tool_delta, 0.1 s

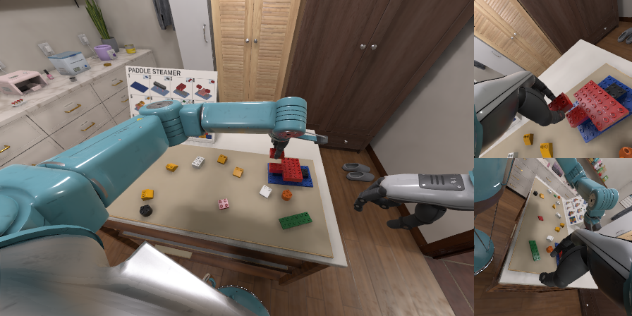R 284 314 136, 0 100 0, -80 0 59, 27, tips 15 18 124, 15 76 126, 6 44 74. L 135 381 389, 0 100 0, -10 0 -100, 14, tips 15 -27 124, 15 -67 125, 6 -45 63. Base. Head 27 47. Camera 495, 0 73 68, 100 0 0

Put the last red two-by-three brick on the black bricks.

R500500500500500500499t500500500i500500500m500500499 L563508499500500501486t502478493i503521493m500500500 B500500500 E499500
